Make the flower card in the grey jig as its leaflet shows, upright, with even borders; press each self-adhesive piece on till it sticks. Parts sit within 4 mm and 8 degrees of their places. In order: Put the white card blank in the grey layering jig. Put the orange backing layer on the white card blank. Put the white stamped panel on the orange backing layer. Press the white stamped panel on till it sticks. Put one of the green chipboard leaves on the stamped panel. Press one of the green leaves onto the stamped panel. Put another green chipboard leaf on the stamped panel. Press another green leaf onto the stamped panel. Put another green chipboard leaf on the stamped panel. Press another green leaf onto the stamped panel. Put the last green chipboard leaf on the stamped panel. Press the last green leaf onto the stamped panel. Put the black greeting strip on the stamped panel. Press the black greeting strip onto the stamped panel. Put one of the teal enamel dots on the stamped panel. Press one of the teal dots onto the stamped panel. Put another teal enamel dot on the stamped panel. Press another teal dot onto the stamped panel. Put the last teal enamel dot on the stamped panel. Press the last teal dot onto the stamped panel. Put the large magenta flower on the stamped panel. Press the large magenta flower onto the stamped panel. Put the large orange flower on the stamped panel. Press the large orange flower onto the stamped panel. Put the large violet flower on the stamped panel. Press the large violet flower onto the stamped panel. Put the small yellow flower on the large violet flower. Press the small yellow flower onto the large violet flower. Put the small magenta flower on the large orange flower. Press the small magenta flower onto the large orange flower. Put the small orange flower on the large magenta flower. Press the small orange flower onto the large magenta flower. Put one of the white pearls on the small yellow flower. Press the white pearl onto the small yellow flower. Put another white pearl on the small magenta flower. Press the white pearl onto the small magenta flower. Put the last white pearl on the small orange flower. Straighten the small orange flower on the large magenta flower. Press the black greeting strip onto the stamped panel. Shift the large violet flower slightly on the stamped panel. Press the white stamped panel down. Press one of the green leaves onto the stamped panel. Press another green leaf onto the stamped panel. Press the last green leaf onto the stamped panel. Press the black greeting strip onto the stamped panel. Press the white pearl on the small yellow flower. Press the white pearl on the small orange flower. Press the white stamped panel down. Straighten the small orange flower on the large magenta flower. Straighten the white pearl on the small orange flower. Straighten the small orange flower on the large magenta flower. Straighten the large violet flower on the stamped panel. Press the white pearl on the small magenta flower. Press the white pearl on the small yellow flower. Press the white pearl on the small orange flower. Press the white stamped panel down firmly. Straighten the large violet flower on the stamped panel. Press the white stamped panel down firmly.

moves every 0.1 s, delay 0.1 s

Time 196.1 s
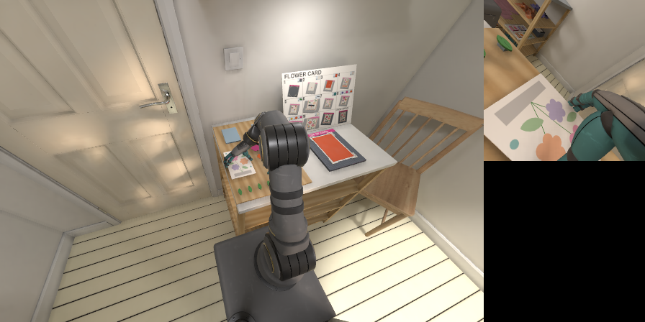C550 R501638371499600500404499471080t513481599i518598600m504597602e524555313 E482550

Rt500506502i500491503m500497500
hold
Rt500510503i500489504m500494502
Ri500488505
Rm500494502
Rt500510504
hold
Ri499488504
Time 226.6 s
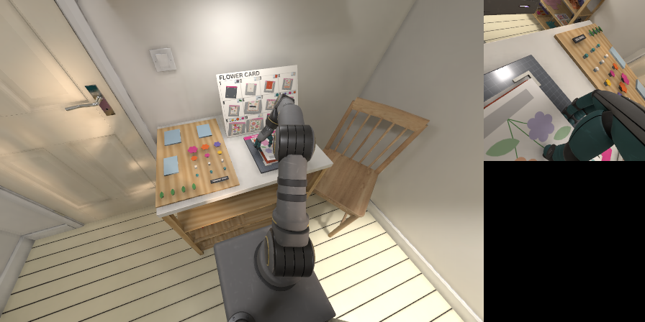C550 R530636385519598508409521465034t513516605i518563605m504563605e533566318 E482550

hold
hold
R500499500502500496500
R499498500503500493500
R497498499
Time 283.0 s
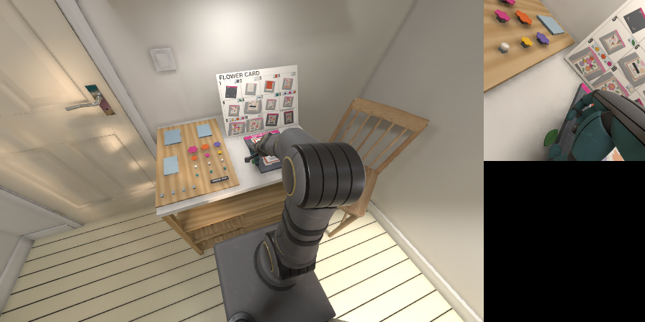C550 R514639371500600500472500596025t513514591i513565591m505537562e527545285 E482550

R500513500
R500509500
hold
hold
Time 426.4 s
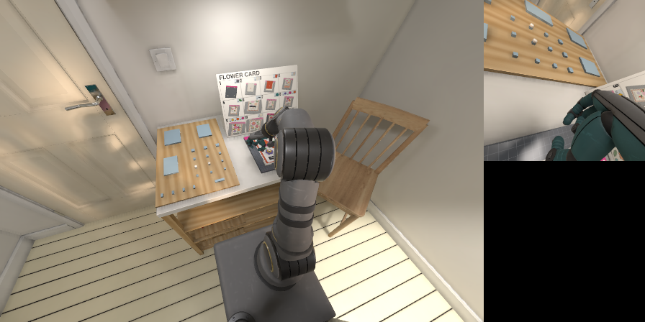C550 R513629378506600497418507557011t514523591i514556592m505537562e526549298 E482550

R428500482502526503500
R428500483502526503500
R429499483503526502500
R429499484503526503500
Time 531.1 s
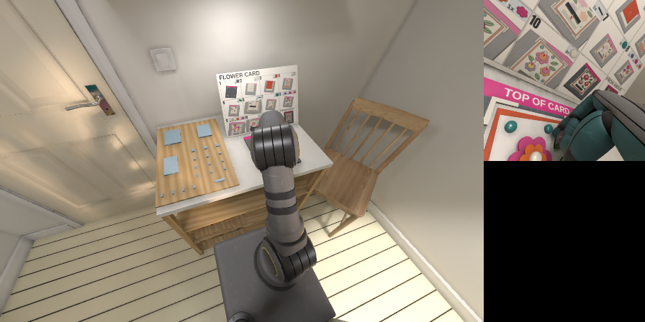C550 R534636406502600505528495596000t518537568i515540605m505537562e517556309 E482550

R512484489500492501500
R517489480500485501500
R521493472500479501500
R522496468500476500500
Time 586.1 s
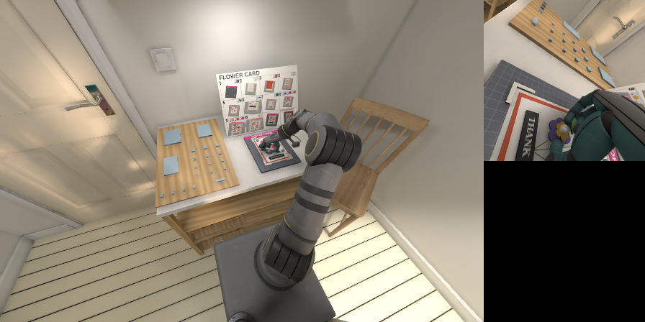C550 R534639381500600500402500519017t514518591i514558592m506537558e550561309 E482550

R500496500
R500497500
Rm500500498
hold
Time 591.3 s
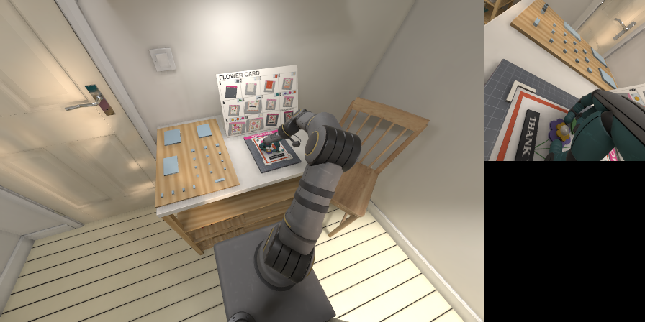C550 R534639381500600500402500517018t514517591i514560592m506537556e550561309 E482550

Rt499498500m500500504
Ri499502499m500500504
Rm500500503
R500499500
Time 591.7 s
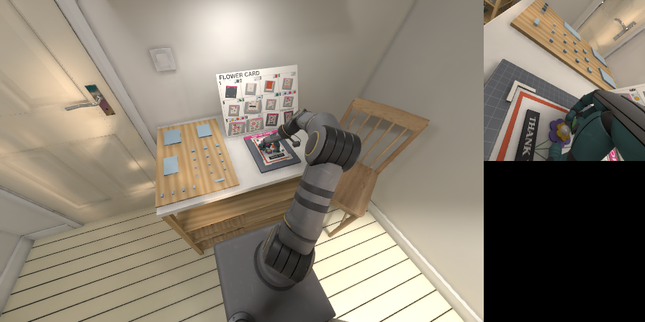C550 R534639381500600500402500517023t513515591i513564592m506537561e550561309 E482550

R500495500
R500489500m500500501
R500485500
R500484500
R500488500
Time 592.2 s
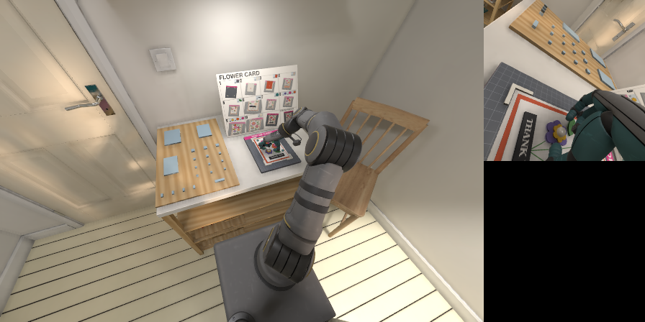C550 R534637381500600500402500517023t513515591i513564591m506537562e549561308 E482550

R500493500
hold
hold
hold
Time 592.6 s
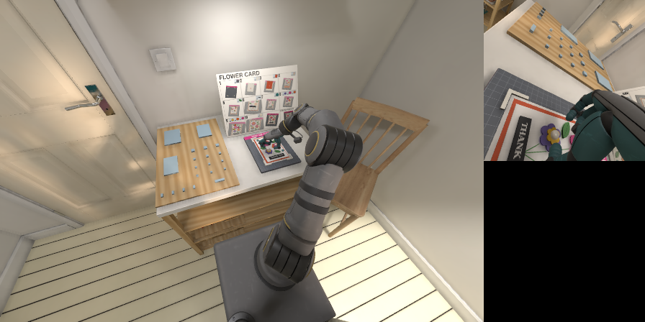C550 R534634381500600500402500517023t513515591i513564591m506537562e549560307 E482550

R505499507500492501500t500502500i500497500
R511498513500485502500t501505500i501495500
R516499519500479502500
R518499520500478503500i501495500
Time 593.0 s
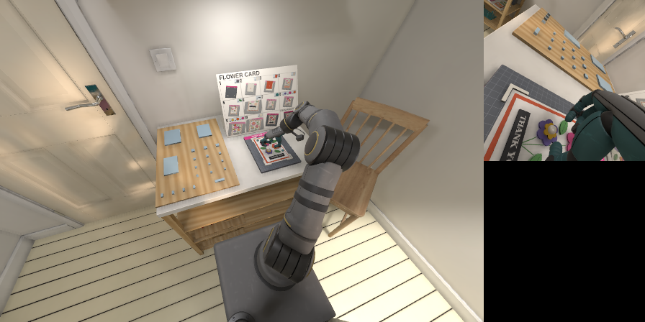C550 R534633386499600500400499508019t514517591i514561591m506537562e548561313 E482550

R519499521500477502500i500496500
R518499519500478502500t500502499
R513504514500484501500t500502499
R507508507500491501500t500499500
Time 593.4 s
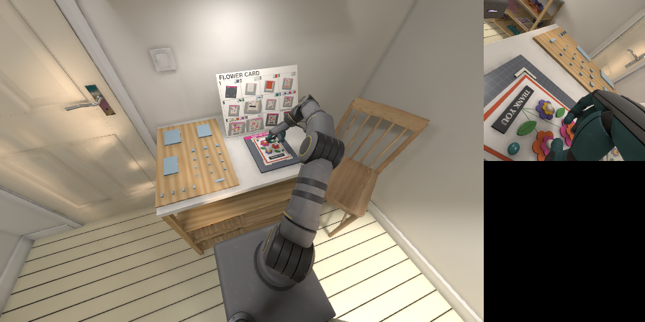C550 R542633390496600499401496484013t514521590i514556591m506537562e553575320 E482550

R503508503t500501499i501496499m500500499
Rt500499500i500499500m499500500
Rt500503499i500498499
R500500500t500502501i499502501m500500501
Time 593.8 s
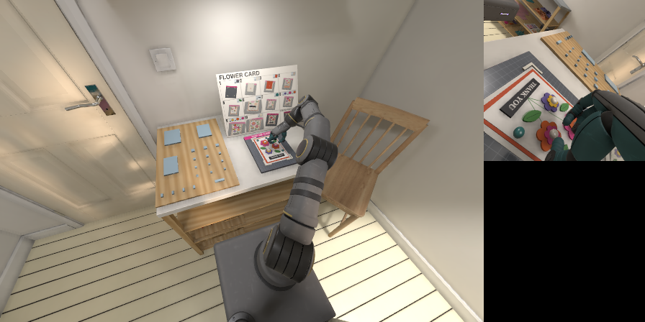C550 R543635391496600499402496479012t514521590i515554591m505537562e553581324 E482550

hold
Ri500502501
R500500500
R500503500
R500506500
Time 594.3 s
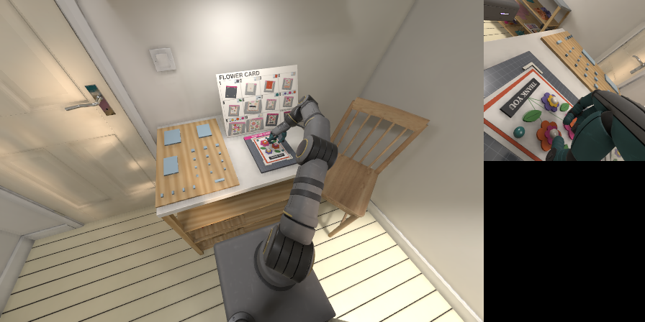C550 R543635391496600499402496479011t514523591i515556592m505537563e553581324 E482550

R500508500
R500507500
R500505500
hold
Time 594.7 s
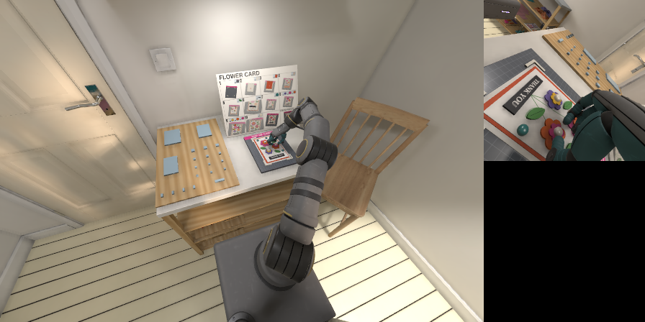C550 R543637391496600499402496479011t514523591i515556592m505537563e553582324 E482550

hold
Rt500503500i500497500
Rt500505500i500495500
Ri500495500
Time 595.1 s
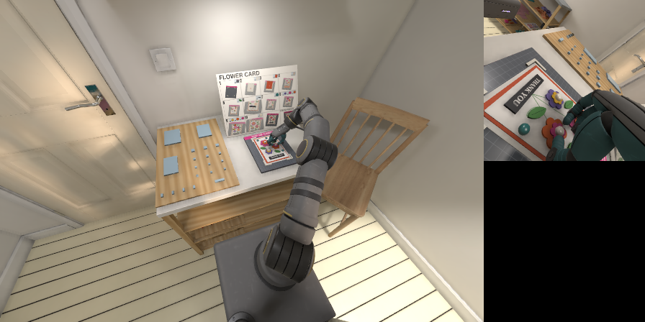C550 R543638391496600499402496479009t514524591i515555592m505537563e554582324 E482550

Ri501495500
Ri500499500
Rt500497499i500498499
Rt500499499i500497498m500500498
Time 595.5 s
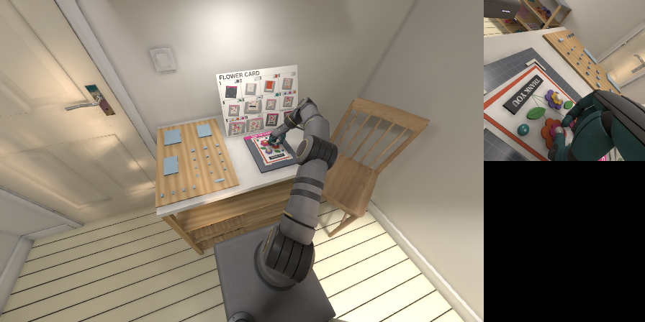C550 R543638391496600499402496479004t514527591i515552593m506537563e554582324 E482550

Rm500500497
Ri501496498
Rt500501499m500500497
Ri500498500
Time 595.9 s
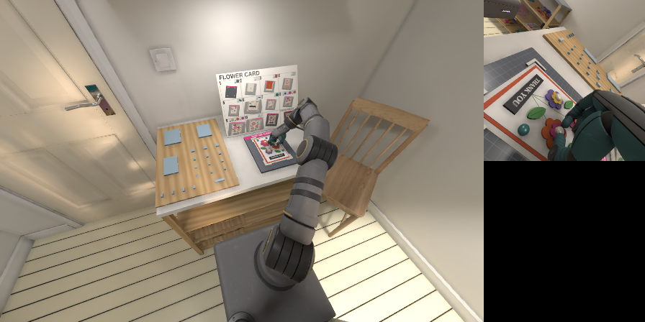C550 R543638391496600499402496479004t514527590i516549590m506537559e554582324 E482550

R500499500t500504500i500497501m500500503
Ri500497501
R500498500t500504501i500498501
R500498500t501501500i500499499m500500501
Rt501501499m500500498
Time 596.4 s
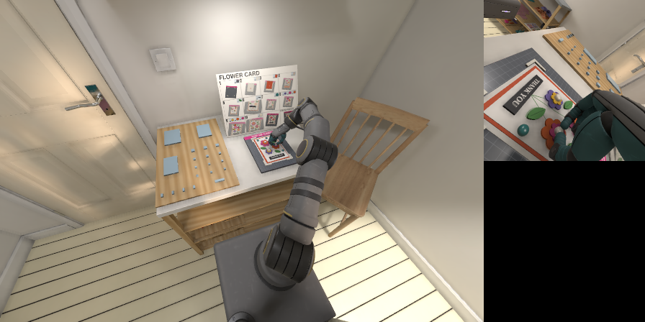C550 R543638391496600499402496479001t514529591i515547592m506537562e554582324 E482550

R500498500t501503498i501497498m500500497
hold
R500498500t500503499m500500497
Ri500497499
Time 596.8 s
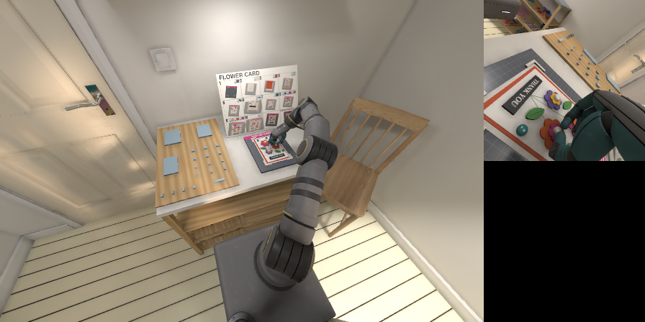C550 R543637391496600499402496479000t515529590i516547591m506537559e554582324 E482550

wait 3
R499499500
hold
R498499501
hold
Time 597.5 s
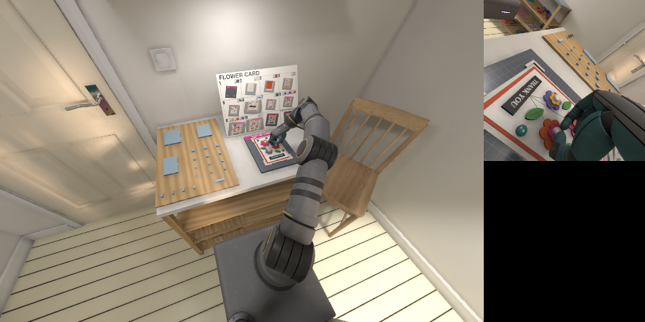C550 R543637391496600499402496479000t514529590i515547592m506537558e553582324 E482550

hold
R500500500
hold
hold
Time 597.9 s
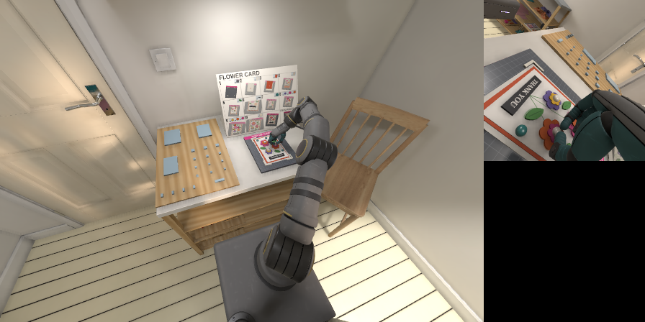C550 R543637391496600499402496479000t514529590i515547592m506537558e553582324 E482550

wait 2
R500499499t500502499i500498499
Rt500501500i500499500
Rt500499500i500501500
Rt500497500i499505500m500500501
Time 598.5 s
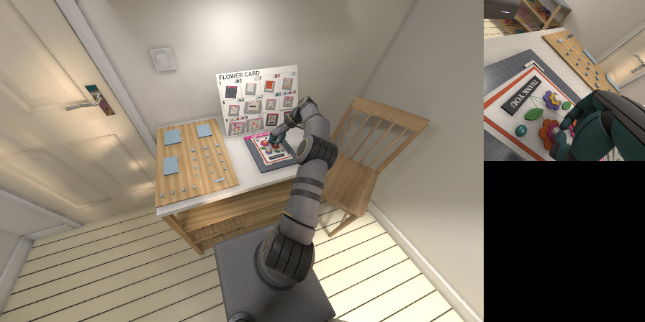C550 R543637391496600499402496479000t514530590i516546591m506537558e553581324 E482550

Rt500495500i499508500m500500502
R500500500m500499503
hold
Rm500500503
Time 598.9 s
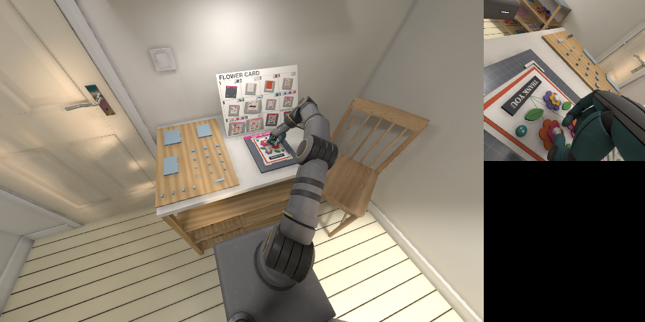C550 R543637391496600499402496479006t514526590i515553592m506536559e553581324 E482550

R500499500
R500493499500502500500
R499487499500505500500
R498486498500512500500
R497489497500518500500
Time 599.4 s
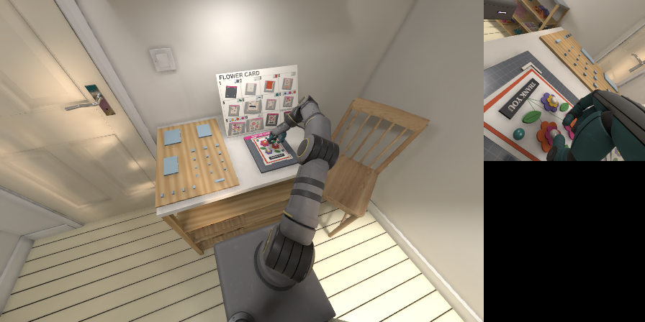C550 R542635390496600499402496482008t514525590i515554592m506536562e553580323 E482550

R497492495500522500500
R496494494500524500500
R496495494500525500500
R496496495500526500500
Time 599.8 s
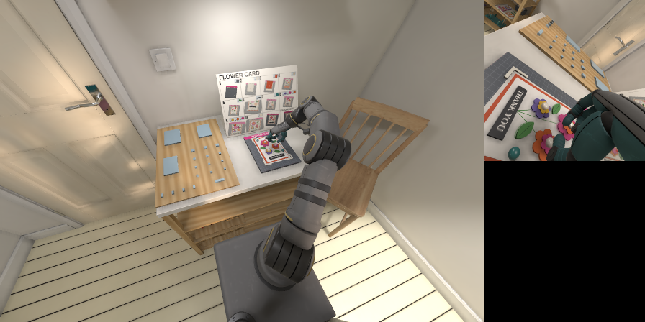C550 R541632389496600500400496505008t514525590i515554592m506536562e554571317 E482550

R496496495500526500500
R496496495500525501500
R496495495500525501500
R496495495500525500500
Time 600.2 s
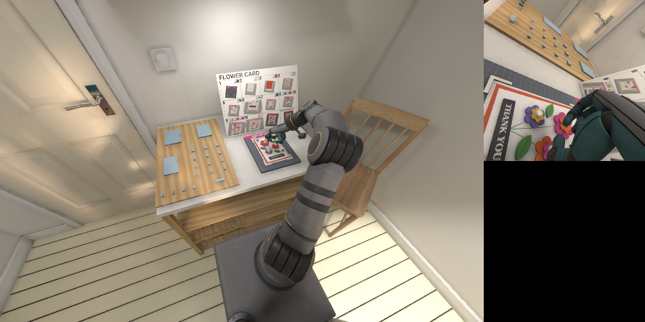C550 R540631388496600501404496529008t514525590i515554592m506536562e552563310 E482550

R496495495500525500500
R496496495501525500500
R496496495501526500500
R496496495500526500500
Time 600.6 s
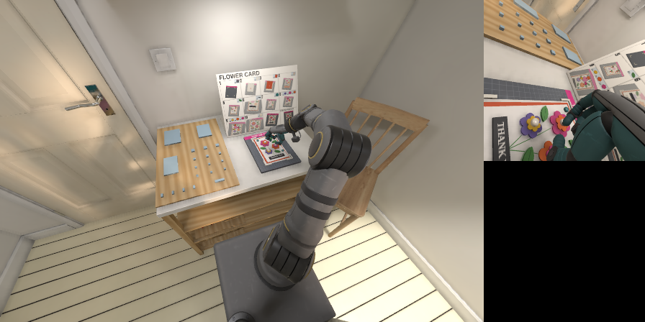C550 R539630386496600503416495554008t514525590i515554592m506536562e548556303 E482550

R496496495500525500500
R496495495500525500500
R495495495500525500500
R496495495500524500500
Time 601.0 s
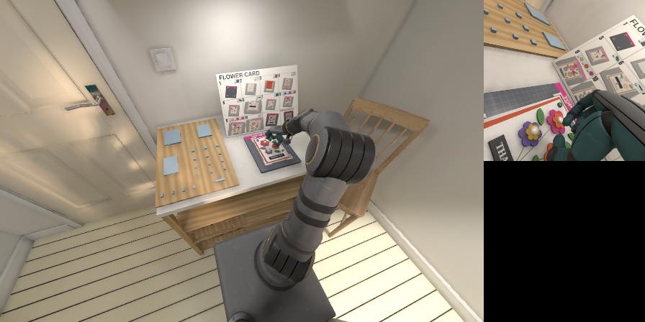C550 R537629385497600504437495577008t514525590i515554592m506536562e543551296 E482550

R497497497501517500500
R498498498501510500500
hold
hold
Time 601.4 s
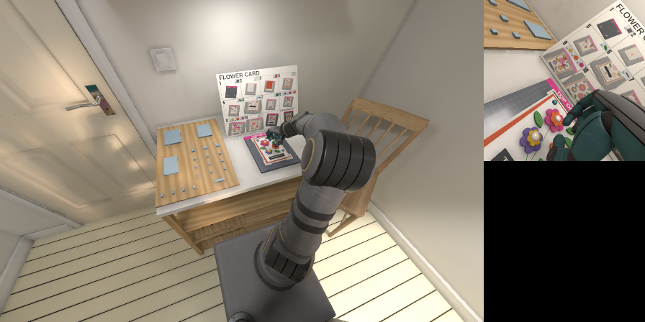C550 R535627386498600505452495587008t514525590i515554592m506536562e538548293 E482550

hold
hold
Rt503502501i500503502m499500501
Rt521512502i499514508m499499513
Rt536526496i500542505m498524538
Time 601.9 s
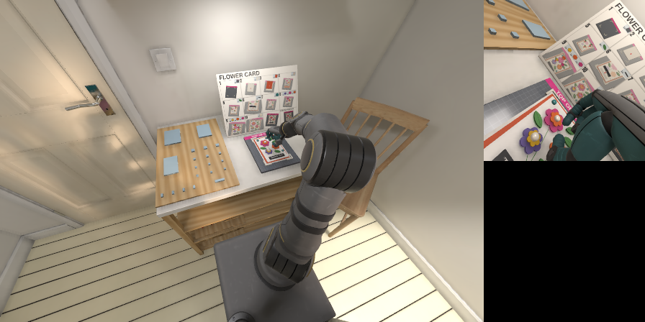C550 R536627384498600505452494588008t516526591i515556593m505536563e539549290 E482550

Rt537540485i504555493m498568538
Rt521547474i507546487m499586514
Rt501542472i507525487m500569490
Rt490527482i505510492m501532484
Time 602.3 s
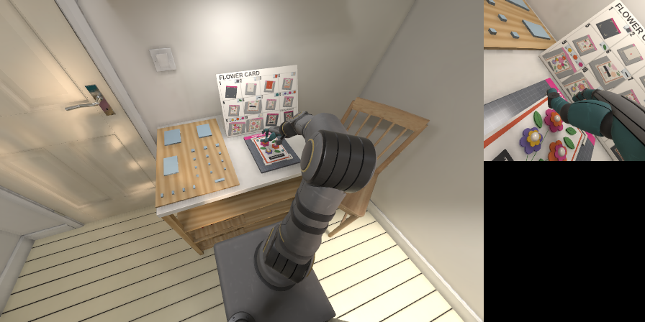C550 R536627384498600505452494588028t559568575i518611590m503606602e539549290 E482550

Rt490511493i502501499m500508494
Rt495496505i496482513m500485509
Rt495483510i493455522m499444512
Rt488471511i494433517m501419486
